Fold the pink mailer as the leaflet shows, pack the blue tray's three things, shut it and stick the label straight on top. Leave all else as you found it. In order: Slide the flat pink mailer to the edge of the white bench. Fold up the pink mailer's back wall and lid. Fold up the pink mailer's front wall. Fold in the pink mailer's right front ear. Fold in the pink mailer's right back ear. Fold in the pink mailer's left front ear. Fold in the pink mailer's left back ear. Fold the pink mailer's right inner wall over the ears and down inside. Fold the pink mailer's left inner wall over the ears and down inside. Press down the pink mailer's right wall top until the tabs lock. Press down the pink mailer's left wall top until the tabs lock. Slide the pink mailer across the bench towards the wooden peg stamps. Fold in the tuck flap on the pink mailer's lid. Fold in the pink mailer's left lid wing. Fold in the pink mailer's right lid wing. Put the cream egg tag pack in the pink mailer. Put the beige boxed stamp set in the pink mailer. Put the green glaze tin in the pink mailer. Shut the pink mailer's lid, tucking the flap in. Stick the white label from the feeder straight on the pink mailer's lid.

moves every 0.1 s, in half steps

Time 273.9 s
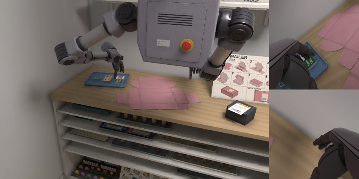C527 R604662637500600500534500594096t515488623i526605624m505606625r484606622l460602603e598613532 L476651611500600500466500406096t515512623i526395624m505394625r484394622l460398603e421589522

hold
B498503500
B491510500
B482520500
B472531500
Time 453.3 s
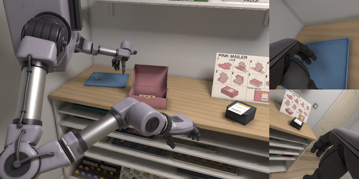C527 R540627411527594519578466552052t515513624i524580626m505580625r486581621l465581609e434606358 L478659650500600499558499418072t515497625i524410626m505410625r489460566l473462559e414597599

L505504565503468500500
L503504524502488501500
hold
hold
hold
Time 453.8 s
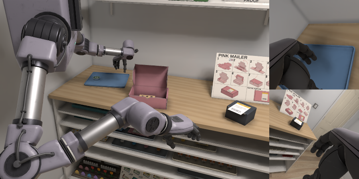C527 R540627411527594519578466552052t515513624i524580626m505580625r486581621l465581609e434606358 L478660655500600500565500424072t515497625i524410626m505410625r489460566l473462559e422601597

hold
B500499505
B499497518
B497495536
B496493553
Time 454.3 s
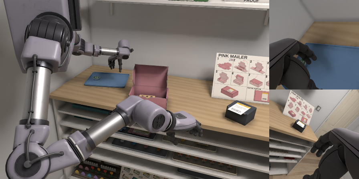C527 R544627417526594521575466557052t515513624i524580626m505580625r486581621l465581609e439606358 L466660657500600500570500428072t515497625i524410626m505410625r489460566l473462559e416601596

B496491563
B496491564
B496492555
B497494541
B498497521
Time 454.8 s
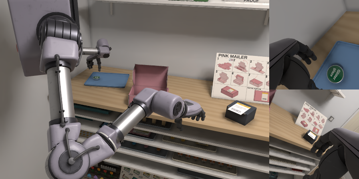C527 R551627437521594526563467571052t515513624i524580626m505580625r486581621l465581609e461606360 L429660658500600500582500443072t515497625i524410626m505410625r489460566l473462559e390601588

hold
hold
hold
hold
hold
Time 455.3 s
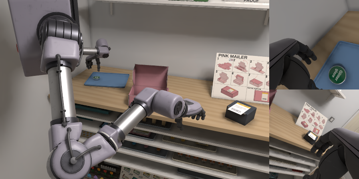C527 R551627438522594526563466570052t515513624i524580626m505580625r486581621l465581609e462606360 L429660658500600500582500443072t515497625i524410626m505410625r489460566l473462559e389601588

L502512511500514500500
L505524521500530500500
L504532525500536500500
L505532523501532498500
L505532521501528498500
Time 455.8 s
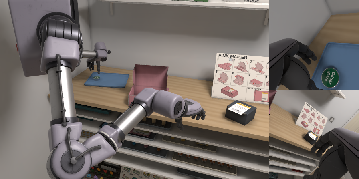C527 R551627438521594526562466571052t515513624i524580626m505580625r486581621l465581609e462606360 L430666663500600500567500425072t515497625i524410626m505410625r489460566l473462559e389602586

L503534517500524500500
L502534514500518500500
L503534510501514498500
L502536504
L499536502
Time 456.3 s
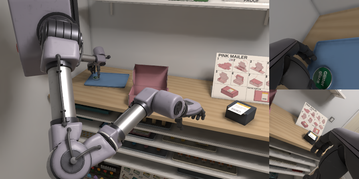C527 R551627438521594526562466571052t515513624i524580626m505580625r486581621l465581609e462606360 L430675666500600500556500417072t515497625i524410626m505410625r489460566l473462559e392606583

L500538500
L500536500
L500524500
hold
L500500500
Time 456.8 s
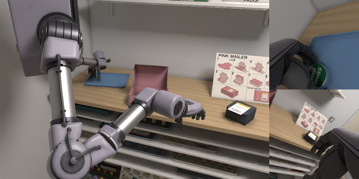C527 R551627438522594526562466570052t515513624i524580626m505580625r486581621l465581609e462606360 L430681666500600500557500418072t515497625i524410626m505410625r489460566l473462559e397609581

Lm500502500
Lt500496500i500503500m500505500
Lt500493500i499507500m500509500
Lt500490500i499510500m500510500
Lt500490500i499510500m500505500
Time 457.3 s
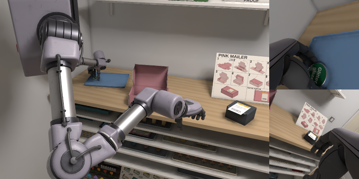C527 R551627438522594526562466571052t515513624i524580626m505580625r486581621l465581609e462606360 L430681666500600500557500418055t515489625i524418626m505420625r489460566l473462559e397609581

Lt500492500i500504500m500505500
Lt500497500i500504500m500504500
Lt500501500m500501500
Lt500496499i500505499m500502499r500500499l500500499
Lt501490499i500506499m500503499r500500497l500500497
Lt501489499m500504499
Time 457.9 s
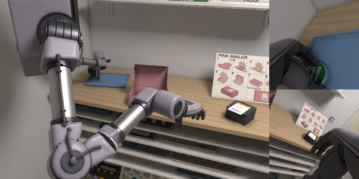C527 R551627438522594526562466571052t515513624i524580626m505580625r486581621l465581609e462606360 L430681666500600500557500418048t515486624i523423625m505423625r489460565l473462558e397609581

Lt501488498i499507499m500506499r500500497
Li499508499r500500497l500500498
Ll500500498
Lt501488499r500500497l500500498
L502496501r500499497l500499498
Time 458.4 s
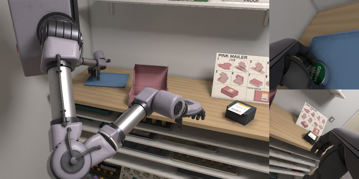C527 R551627438522594526562466571052t515513624i524580626m505580625r486581621l465581609e462606360 L430681666500600500557500418047t515485624i523423625m505424625r489460560l473462555e397609581

L500478503
L500452503502502501500r500499498l500499498
L498414503
L504390498
L525410479499512502500r500499499l500499499
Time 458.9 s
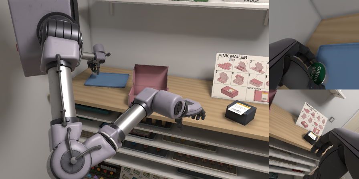C527 R551627438521594526562466571052t515513624i524580626m505580625r486581621l465581609e462605360 L430666666500600501556501417047t515485624i523423625m505424625r488459557l473461552e387601586

L550450454497524500500
L570484429497534500500
L580492422498538499500
L583494417498540499500
L583494417498540499500
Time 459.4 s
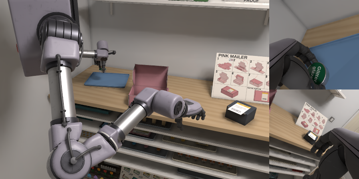C527 R551627438521594526562467571052t515513624i524580626m505580625r486581621l465581609e462606360 L447659650500600501531501405047t515485624i523423625m505424625r488458556l472460551e384603583

L581494413500540500500
L575496418500536500500
L548498446500524500500
L519498479
hold
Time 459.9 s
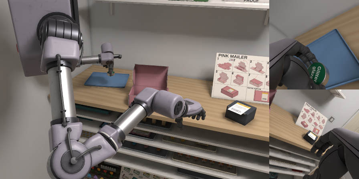C527 R551627438522594526562466571052t515513624i524580626m505580625r486581621l465581609e462606360 L462657634499600501506501400047t515485624i523423625m505424625r488458556l472460551e389614573

L499500502498500499500
hold
hold
B499499500
B495493500
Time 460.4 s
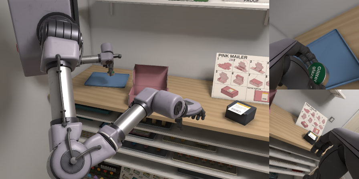C527 R551627437522594526562466570052t515513624i524580626m505580625r486581621l465581609e462606359 L461657634500600500506500400047t515485624i523423625m505424625r488458556l472460551e388614573

B487480499
B479466499
B472456499
B469453499
B469454499
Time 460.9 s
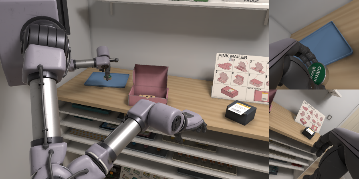C527 R546627415522594526563466570052t515513624i524580626m505580625r486581621l465581609e457606340 L457657611500600500506500400047t515485624i523423625m505424625r488458556l472460551e384614554

B474461500
B483473500
B492487500
hold
hold
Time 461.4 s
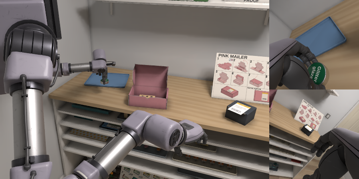C527 R543627404522594526563466570052t515513624i524580626m505580625r486581621l465581609e454605326 L455657600500600500506500400047t515485624i523423625m505424625r488458556l472460551e381614539

hold
hold
hold
hold
L529498466500514500500
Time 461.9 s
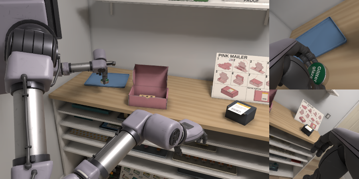C527 R543627404522594526563466570052t515513624i524580626m505580625r486581621l465581609e454606326 L455657600500600500505500400047t515485624i523423625m505424625r488458556l472460551e381614540

L557494430500530500500
L576494409498538499500
L577494415500538500500
L576494417500536500500
L579492416500534500500
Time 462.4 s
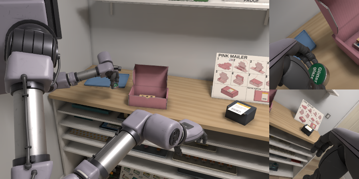C527 R543627404522594526563467570052t515513624i524580626m505580625r486581621l465581609e454606326 L473656578500600500474500404047t515485624i523424625m505424625r488458556l472460551e393625522

L586494434500526500500
L596498455498516499500
L601500471498508499500
L608502479
L619502488
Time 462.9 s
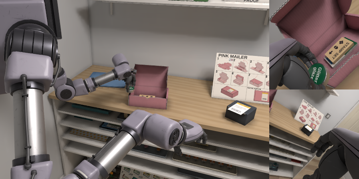C527 R543627404522594526563466570052t515513624i524580626m505580625r486581621l465581609e454606326 L499656568500600500463500407047t515485624i523424625m505424625r488458556l472460551e418629507

L613502499
L575500504
L529500501501502498500
hold
L496502499500500500500
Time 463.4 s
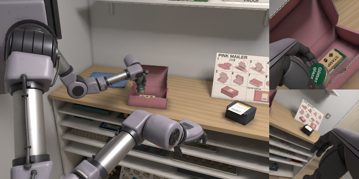C527 R543627404522594526563466570052t515513624i524580626m505580625r486581621l465581609e454606326 L512656568500600500462500407047t515485624i523424625m505424625r488458556l472460551e433624506

hold
hold
hold
hold
L523502523500486500500
L546506545500472500500
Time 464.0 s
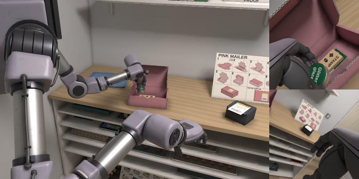C527 R543627404522594526563467570052t515513624i524580626m505580625r486581621l465581609e454606326 L513657569500600500466500406047t515485624i523424625m505424625r488458556l472460551e435623507

L553508553501470498500
L542518544501478498500
L525540535500488500500
L516554529500494500500
L508558520
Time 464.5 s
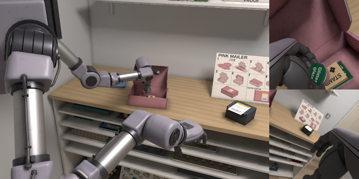C527 R543627404522594526563466570052t515513624i524580626m505580625r486581621l465581609e454606326 L523664580500600500482500402047t515485624i523424625m505424625r488458556l472460551e448615514

L503552510
L500538503
L500526500t501491499i500505499m500504499r500499499
L500514500t500497500i500502500m500501500r500499500
Lt500501500i500499500m500499500r500501500
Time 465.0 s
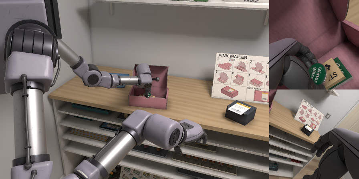C527 R543627404522594526563466570052t515513624i524580626m505580625r486581621l465581609e454606326 L523673581500600500482500402047t515486624i523424625m505423625r488457556l472460551e449613515

Lr500501501
Lt500501500i500499500m500499500
Li500499500m500499500
Lt500503500i500497500m500497500
Lt500506500i501493500m500493500r500501502l500501502
Li501493500m500493500r500501505l500501504
Lt500503500r500502506l501502505
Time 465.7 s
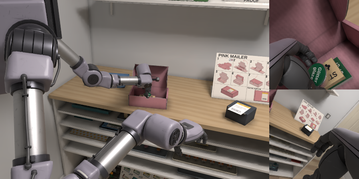C527 R543627404522594526563466570052t515513624i524580626m505580625r486581621l465581609e454606326 L523673581500600500482500402061t514492625i524416626m505416625r488459559l473461553e449613515

Lr500501506l500501505
Lr500500504l500501504
Lr500500503
hold
Ll500500501
L500494497
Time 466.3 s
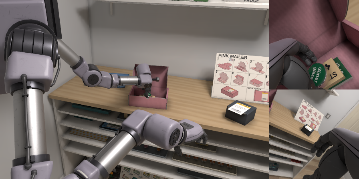C527 R543627404522594526563466570052t515513624i524580626m505580625r486581621l465581609e454606326 L523673581500600500482500402063t514493625i524415625m505414625r489460566l473462559e449613515

L499460494
L496426488
L493412475500504500500
L486424458502510501500
L477438435502522501500
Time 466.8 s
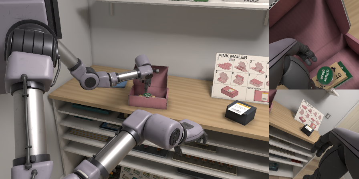C527 R543627404522594526563466570052t515513624i524580626m505580625r486581621l465581609e454605326 L522657576501600501479501402063t514493625i524414625m505414625r489460566l473462560e446617511

L474452423499530502500
L482472446499522502500
L493490478
L500498500500502500500
hold
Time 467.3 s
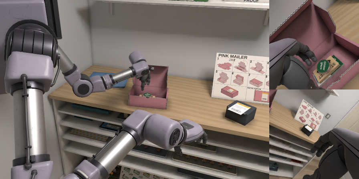C527 R543627404522594526563466570052t515513624i524580626m505580625r486581621l465581609e454605326 L518650566500600501466501406063t514493625i524414625m505414625r489460566l473462560e440622504

hold
hold
L500500500t501502500i500497500m500499500r500500501
Lt500508501i501490501m500493501r500502513l500502505
Lt500514500i501487501m500486501r500489539l500499526
Lt500516498i502484498m500483500r497453554l496475546
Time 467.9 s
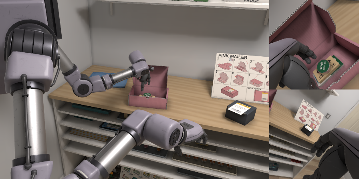C527 R543627404522594526563466570052t515513624i524580626m505580625r486581621l465581609e454606326 L518650566500600501466501406086t514504625i525402627m505404626r489458594l474465576e440622504

Lt501511498i501490498m500486499r495436541l489445540
Lr496452517l488441518
Lt500503499r498477500
Lr499489498l497485495
L501498498t500499500i500502500m500502500r500496498
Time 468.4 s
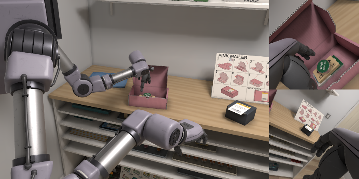C527 R543627404522594526563466570052t515513624i524580626m505580625r486581621l465581609e454606326 L518650566500600501466501406096t515512623i526395624m505394625r484397622l461402605e440622504

L499486494497500500500t500496501i500501500m500501500r500499499
L499470492496498502500t500487503i500504501m500503500r500504500l500501501
L500462493496498502500t500495501i500503501r500501500
L501460496496498502500t500497500i499506500m500505500r500504500l500500501
L501460496496498502500t500500499i500505500m500505500r500504500l500501501
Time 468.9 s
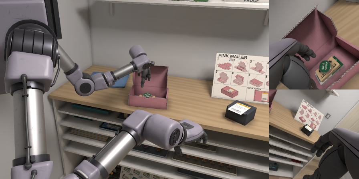C527 R543627404522594526563466570052t515513624i524580626m505580625r486581621l465581609e454606326 L518643564499600497467497406089t515504624i525402626m505398625r485400622l461402606e442620504

L501458498496498502500t500497500i500504500m500505500r500505500l501503502
L504458498496498502500i500503500m500505500r500504500l501504502
L503454500496498502500t500496500i500504500m500505500r500505500
L506450502497498500500t500496500i500504500m500505500r500504500l501503501
L509446509497498500500t500495500m500502500r500505500l501504501
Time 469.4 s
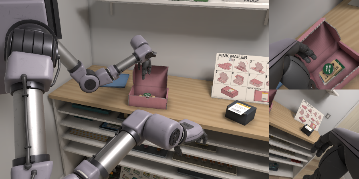C527 R543627404522594526563466570052t515513624i524580626m505580625r486581621l465581609e454606326 L519631564498600495469494405077t515499624i525407625m505406625r485407622l462408608e448617506

L512442514497498500500t500480500i499511501m500506500r500504500l501504501
L516440519496498502500t500498500i500503500m500503500r500502500l500499500
L517448524t500499500i500503500m500505501r500504500l500501501
L515460530497500500500t500498499i500500499m500502500r500505500l501504501
L515476538497500500500t501479498i499509500m500506500r500505500l501507501
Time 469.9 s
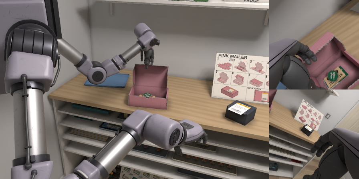C527 R543627404522594526563466570052t515513624i524580626m505580625r486581621l465581609e454606326 L522618570497600492470491405061t515489624i524414625m505412625r486414622l464413609e456609513

L517488549497498500500t500500499i500501500m500502500r500501500l500499500
L521496567t500503500i500502500m500504500r500503500l500500499
L526498585500498500500t499507501i500502500m500505500r500504500l501503500
L529498601500498500500l501506500
L528498603498498499500t500499500
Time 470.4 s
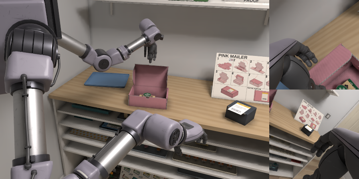C527 R543627404522594526563466570052t515513624i524580626m505580625r486581621l465581609e454605326 L529617590496599490471489405053t515487625i524419626m505419625r486419622l465418611e460598526

L516500570r500501500l501505499
L506500529m500501500l500501499
hold
hold
L504522505503500500500r500501500
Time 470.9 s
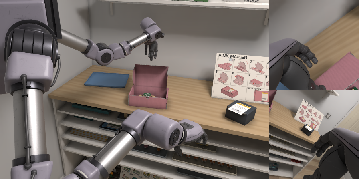C527 R543627404522594526563466570052t515513624i524580626m505580625r486581621l465581609e454606326 L530617596497599490472489405052t515486624i523420626m505420625r486419622l465420609e462592531

L504544505t500499500i500501500m500501500
L498550489503500500500r500501500l500501500
L494540467504498498500i500502500m500502500r500501500
L490540444507498497500t500496500i500502500r500501500
L487544435508500499500t500491499i500505499m500502499r500502500l500501500
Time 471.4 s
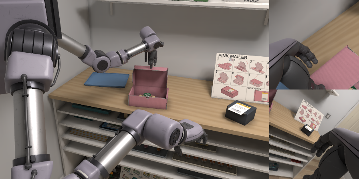C527 R543627404522594526563466570052t515513624i524580626m505580625r486581621l465581609e454606326 L529628589498600494472493404047t515484624i523422626m505422625r486421622l465420609e459600526

L488550438508500499500t500499500i500501500m500501500
L490552449510500497500t500501500l500502500
L493550461512500496500t500505501i500499500r500501500
L495546469512500496500i500501500m500501500r500501500
L495542477515500496500
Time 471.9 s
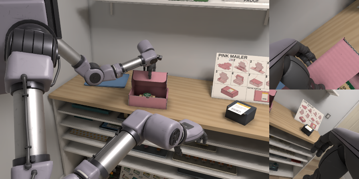C527 R543627404522594526563467570052t515513624i524580626m505580625r486581621l465581609e454606326 L528640579501600503472504404047t515484624i523422625m505423625r486422622l465422609e452612514

L495540479521500495500
L495542479525500493500i500502500
L495542477527500492500t500499500
L492542473531500490500r500501500l500501500
L494540471533500491500t501492499i500504499m500502499r500505500l501505500
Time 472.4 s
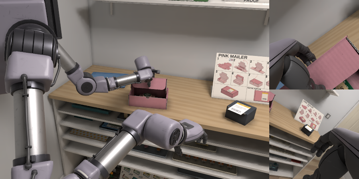C527 R543627404522594526563467570052t515513624i524580626m505580625r486581621l465581609e454606326 L526649574508596527474528408048t515486625i523423626m505423625r487423622l466423609e444620503

L495528479523502495500t501491499m500502500r501506500l501506500
Lt500492499
L500504500r500501500
Li500505500r500501500
Li500504500
L500508497504500498500t500495500
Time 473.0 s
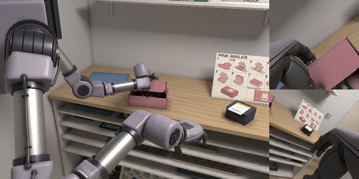C527 R543627404522594526563466570052t515513624i524580626m505580625r486581621l465581609e454606326 L526651572510593534474535410045t515483624i523423625m505424625r487427622l467428609e441622500

L497524493519498494500t500497500i500503500
L496538488530500492500t500498500i500502500m500501500
L496542485530500492500t500499500i500501500
L496536488522502493500
L497526490512502496500t500499500i500501500
